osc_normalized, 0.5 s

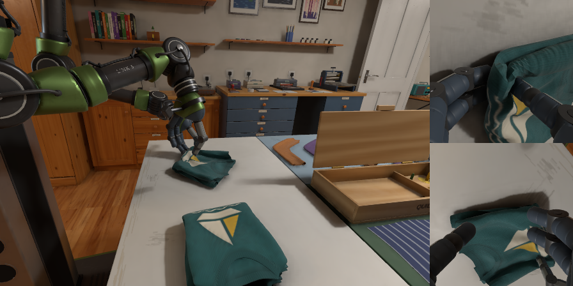R 378 -100 128, -9 11 -99, -60 79 14, 52, tips 0 -35 146, 12 34 147, -12 34 147. L 432 77 28, 31 -36 -88, 59 -66 48, 16, tips 0 16 145, 12 -17 147, -12 -17 146. Base. Camera 283 -655 362, 29 88 -37, 95 -30 3

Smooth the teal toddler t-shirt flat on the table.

[0.000, 0.000, 0.000, 0.000, 0.000, 0.000, 0.17, 0.000, 0.000, 0.000, 0.000, 0.000, 0.000, 0.000, 0.000, 0.000, -0.023, 0.027, 0.031, 0.000, 0.000, 0.000, 0.48, 0.000, 0.032, -0.001, 0.000, -0.045, 0.000, 0.000, -0.045, -0.002, 0.000, 0.000, 0.000]
